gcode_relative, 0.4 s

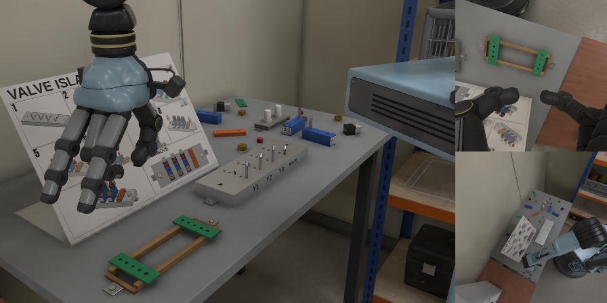R 214 598 174, 0 0 -100, -67 75 0, 32, tips 0 -31 159, 30 124 158, 0 24 159, -30 124 158. Base. Camera -406 702 460, 84 -37 -39, -40 -91 -1

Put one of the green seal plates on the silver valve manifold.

G91 G1 X-2.3 Y5.9 Z-31.9 A-0.1 B0.0 C-3.3 S31.0
M100 (middle) 0.0 -0.9 0.0
